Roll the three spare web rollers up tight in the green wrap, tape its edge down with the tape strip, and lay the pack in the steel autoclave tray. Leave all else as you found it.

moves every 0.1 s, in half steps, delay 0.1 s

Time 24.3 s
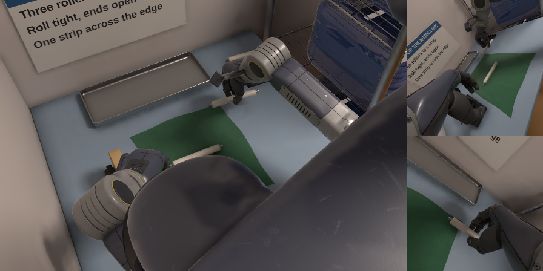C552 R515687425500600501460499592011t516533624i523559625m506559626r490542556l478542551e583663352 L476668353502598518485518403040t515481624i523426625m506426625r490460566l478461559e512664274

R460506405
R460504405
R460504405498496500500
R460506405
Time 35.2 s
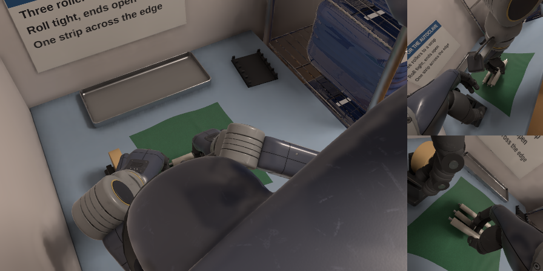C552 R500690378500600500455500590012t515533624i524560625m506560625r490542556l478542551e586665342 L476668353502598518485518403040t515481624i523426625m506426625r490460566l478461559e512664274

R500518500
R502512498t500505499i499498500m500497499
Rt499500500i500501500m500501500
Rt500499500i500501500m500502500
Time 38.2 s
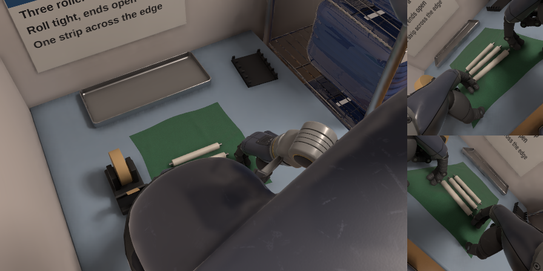C552 R526694378499600502438497578039t515520624i524574625m506574625r490540566l478539560e610664321 L487695359500600502525502403039t514480624i523426625m506426625r490460566l478461559e514661261

Rt500505500i500496500m500495500 Li500504500m500504500
Rt500504500i500496500m500494500 Lt500495500i500504500m501504500
R500502500t500504500i500496500m500495500 Lt500495500i500504500m501504500
Rt500504500i500496500m500494500 Lt500495500i500504500m500504500
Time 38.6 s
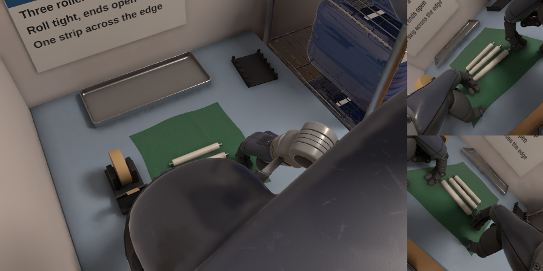C552 R526694378498600503438497578028t515525624i524568625m506567626r490540566l478539560e610664321 L487695359500600502525502403031t515478625i523431625m506432625r490460566l478461559e514661261

Rt500504500i500496500m500494500 Lt500494499i500504500m500504500
Rt500505500i500496500m500494500 Lt500494499i500504500m500504500
Rt500505500i500496500m500494500 Lt501494500i500504500m500504500
Rt500505500i500496500m500494500 Li500504500m500504500
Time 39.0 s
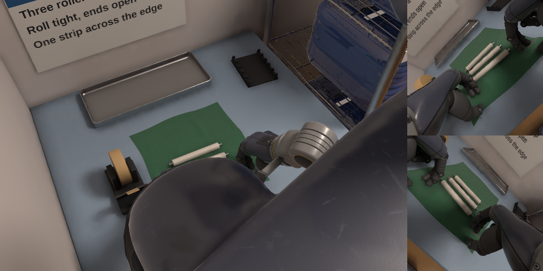C552 R526694378498600503438497578015t515531624i524563625m506559626r490540566l478539560e610664321 L487695359500600502525502403021t514473624i523437625m507437625r490460566l478461559e514661261

Rt500505500i500496500m500494500 Lt501496500i500504500m500504500
Rt500505500i500496500m500494499 Lt501494500i500505500m500504500
Rt500505500i500496500m500494499 Li500505500m500504500
Rt500505500i500496500m500494500 Lt500494500i500505500m500504500
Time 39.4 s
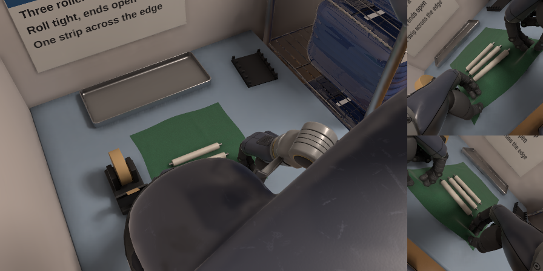C552 R526695378499600503438497578004t515536625i524558625m506552625r490540566l478539560e610664321 L487695359500600502525502403012t515470625i524443625m506442625r490460566l478461559e514661261

Rt500505500i500495500m500495500 Lt500493499i500505500m500504500
Rt500505500i500495500 Lt500493499i500505500m500505500
Rt500508499i500495500m500498499 Lt500494500i500505500m500505500
Rt500503499i500494500 Lt500495500i500506499m500505500
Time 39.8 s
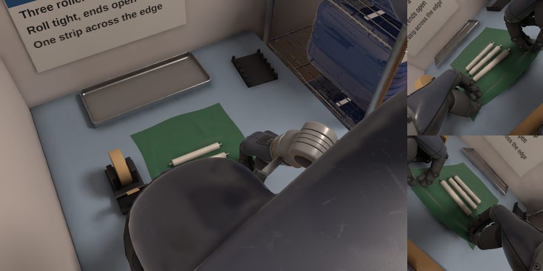C552 R526694378498600503438497578000t515538626i524553626m507550627r490540566l478539560e610664321 L487695359500600502525502403000t515463624i524448626m507448625r490460566l478461559e515661261

Ri500494499 Lt500495500i500505499m500505500
Rt500508498i499497499m499495498 Lt500494500m500504500
Rt501516495i498495498m499492496r500500498l501500498 Lt501493499
Rt502525491i497492496m498488494r500500497
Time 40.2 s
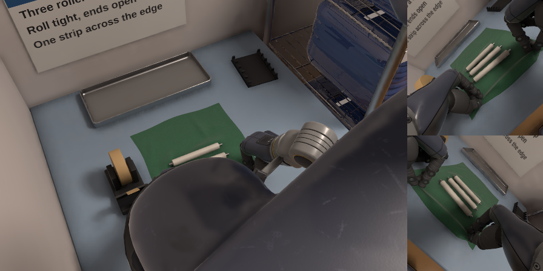C552 R526694378498600503438497578000t515538626i524548625m507550626r490540566l479539559e610664321 L487694359500600502525502403000t515462626i524452625m507451626r490460566l478461559e515661261

Rt503527489i497491496m498487493l501500497 Lt501487496i498505498m499506497r500500499
Rm498487493r500500497 Lt502479492i497508496m498510494r500500497l501500497
Rt503527490r500500497l500500498 Lt503474489i496510495m498513493
Rr500500497l500500498 Lr500500497
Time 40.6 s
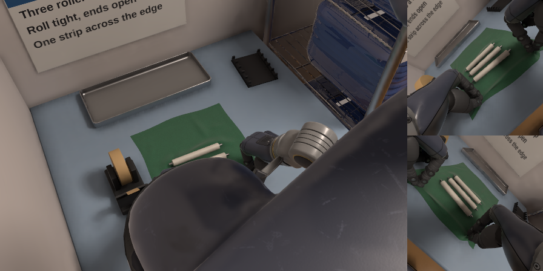C552 R526694378498600503438497578000t515540625i523545624m506549626r490540562l479540556e610664321 L487695359500600502525502403000t514460625i523456623m505451626r490460564l479461558e515661261

R503498493t503525490r500500497l500500498 L503502491r500500497l501499498
R509494480l500501498 L508496478r500500497l501499498
R519490470498500498500r500501497l500501498 L517492471498500500500r500500497l500500498
R529492467493500495500l500501498 L529492467494500499500r500500497l500500498
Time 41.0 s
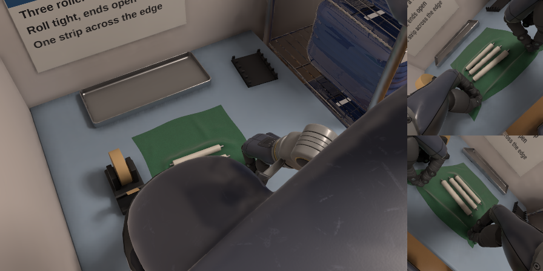C552 R527694376499600502438498578000t514541625i522544623m505549626r490540559l479540554e612663320 L488694357500600501525501403000t514460625i522455624m506451626r490460561l479460555e516660259

R533496466491500493500l500501498 L535494466489500498500l500500498
R533496466491500493500r500501499 L533496466487500496500r500499497l500499498
R529498469493500493500l500501499 L529498469489500498500l500499498
R519500470495500495500r499501499 L520498472494500499500
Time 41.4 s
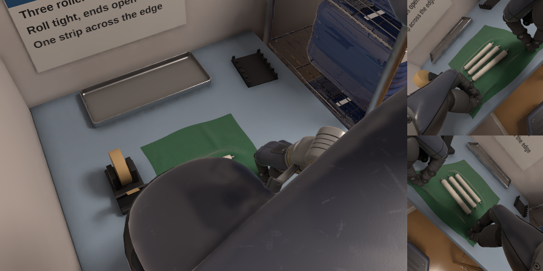C552 R535693368504600496438506578000t514541625i522544623m505550627r490541557l478542552e617661316 L496693349502600493525493403000t514460625i522455624m506451626r491459557l479459552e517657253

R510500478r499501499 L512498478r499499499l500499499
hold
Rr500501499 L502500498r499498499
R500500500
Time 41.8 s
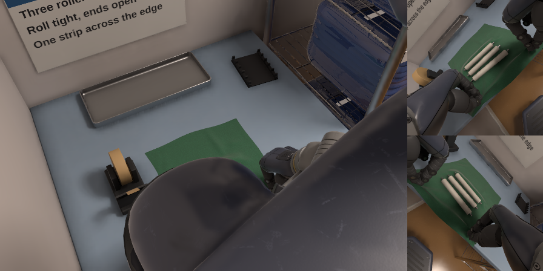C552 R537693365505600495438507578000t514541625i522544624m505549626r490542556l478542551e619660315 L497693346502600492525492403000t514459625i522455624m506451626r490458556l478458551e518655250

hold
hold
R497474507 L495476507
R491450518502500502500 L491450518502500500500
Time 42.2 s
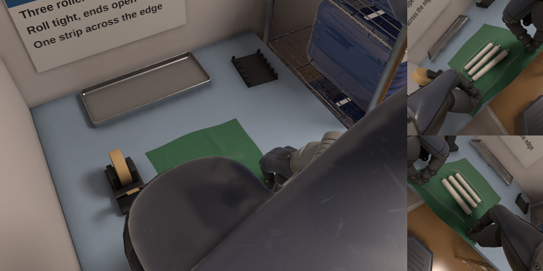C552 R537692365505600494438508578000t514541625i522544624m505549626r490543556l478542551e619660315 L497692346502600492525492404000t514459625i522455624m506451626r490457556l478458551e518655250

R486444527503500504500 L488444526504500499500
R485448531502500502500 L485450533
R482456538502500502500 L480456540502502502500
R479464544 L479462544
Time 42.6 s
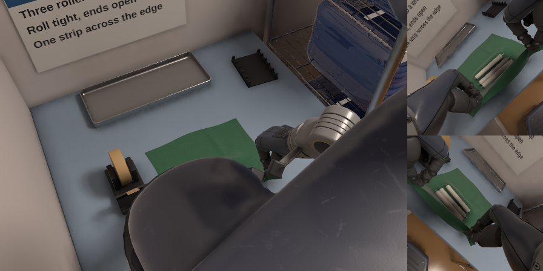C552 R533679373503600497438504578000t514541625i522544624m505549626r490543556l478542551e608664323 L493680354502600495524494403000t514459625i522455624m506451626r490457556l478458551e512662264

R478472548502500502500 L477472546502500502500
R476480551 L474482551504498501500
R475490553502500502500 L475492553
R475500553 L475500553504500499500
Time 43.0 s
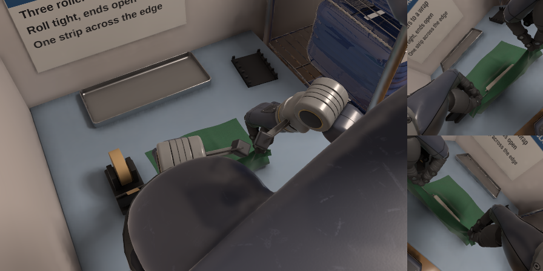C552 R528675383502600498438503578000t514541625i523544624m505549626r490543556l478542551e600666330 L488675364501600496525496403000t514459625i522455624m506451626r490457556l478458551e506665275

R476512551505500503500 L476512551504500501500
R478522548 L478522548504500501500
R479532544503500504500 L479532544504500501500
R482540540503500504500 L482540538504500501500i498509496
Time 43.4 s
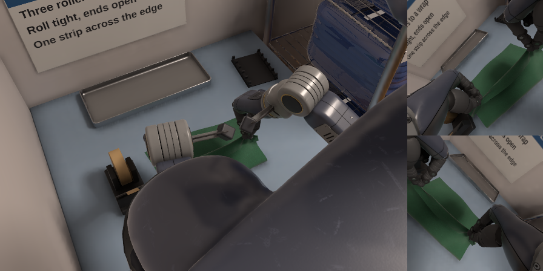C552 R521680396501600500438501578000t514541625i523544624m505549626r490543556l478542551e594666337 L482680377501600499525498403000t514459625i522455624m506451626r490457556l478458551e500666286

R489546528505500503500 L486548527504500501500
R493548517 L491548516504500501500
R502538500 L500536498504500501500i497508496
R509522484502500502500 L507522483
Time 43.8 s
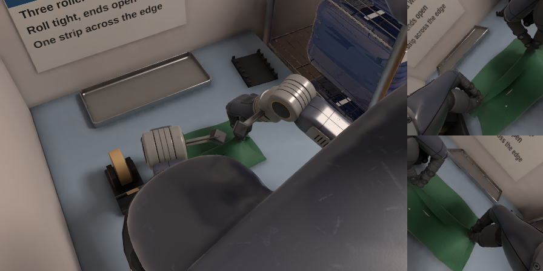C552 R519690400499600501438499578000t514541625i523545624m505549626r490543556l478542551e595666335 L480690381500600501525501403000t514459625i524456624m506451626r490457556l478458551e502666284

R512514478 L510516476
R514512477 L510514474i496507497
R511514480 L509514480
R508514485i499497499 L506512487t503478491m499512493
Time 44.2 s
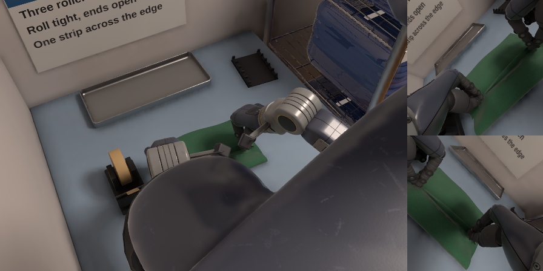C552 R522692396499600502438498578000t514541625i523545624m505549626r490543556l478542551e598666331 L482693376500600501525501403000t514458624i524455624m506451626r490457556l478458551e504666279

R505508493t503516493i500502500m500493495r500499502l501499501 L503508493t503486494i499502499m500506495r500500502l500501501
R502502498t502501498i501509501m501505498r500498506l501499503 Lt501500498i501492501m500495498r500501504l500501503
Rt501489499i501515501m501513499r500497507l501498507 L501502496500500500500t500510500i501487501m499487499r500502508l501503506
Rt501487500i502516501m501513500r500499507 Lt500512501i501484502m499486500l501502507
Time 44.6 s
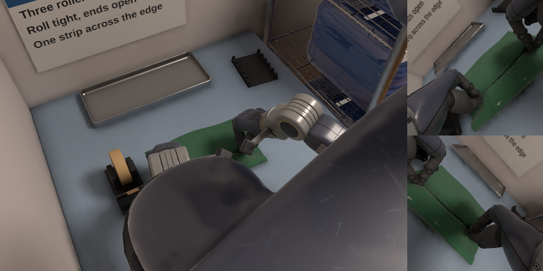C552 R522694395499600502438498578000t514542624i523549625m505553625r490541560l479541553e600666329 L482695375500600502525502403000t514459624i523452625m507448625r490458559l478459553e506666277

Ri500514500m501510500l500499504 Li500484499
Rt500495500m500503500r500500502l500499502 L502500500t500505500i500486498m500497500r500500502
Rt500499500i499502500r500500502 Lt500502500i500489499r500500502
Ri500499500m500499500l500500501 L502498500
